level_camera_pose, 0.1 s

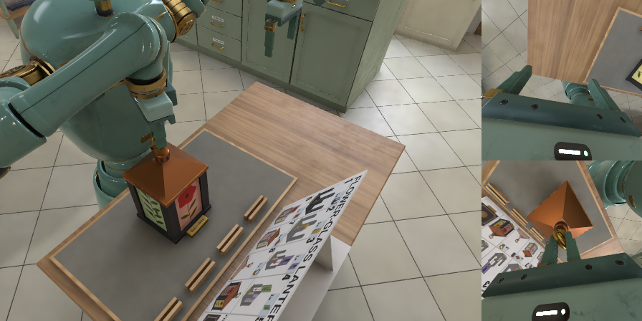R -155 469 480, 0 100 0, -51 0 86, 16. L 119 459 850, 0 100 0, -57 0 -82, 110. Base. Camera 743, 2 74 67, 100 -2 0
R461617370500600500449500586016 L530615463500600500443500418110 B500500500

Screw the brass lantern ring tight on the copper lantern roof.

R461617370500600500449500586012
